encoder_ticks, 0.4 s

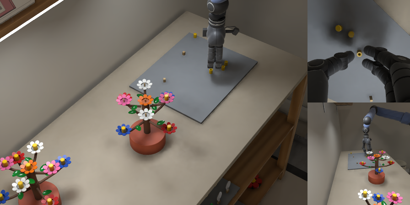R joints 119 52 -126 116 -71 11 42, 676 -351 70, -1 2 -100, -30 95 3, 17, tips 0 -20 177, 15 19 178, -15 18 178. Torso joints 551. Base. Camera 307 1153 1390, 27 -65 -71, -93 -36 -3
3406,2644,612,3364,1244,2176,2528,17,0,-20,177,15,19,178,-15,18,178,551,0,0,2048

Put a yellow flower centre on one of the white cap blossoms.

3395,2620,616,3336,1251,2184,2525,17,0,-20,177,15,20,178,-15,18,178,551,0,0,2048
